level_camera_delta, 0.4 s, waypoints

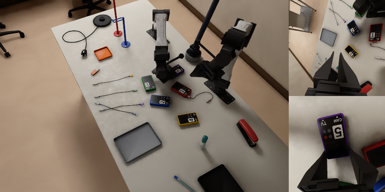R 145 1159 1031, 20 97 16, 60 1 -80, 65. L 211 862 761, -58 80 -16, 64 57 52, 18. Camera 1178, -1 80 60, 100 1 0

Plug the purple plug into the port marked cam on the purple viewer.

R500497499500500500490 L497502499499503499500
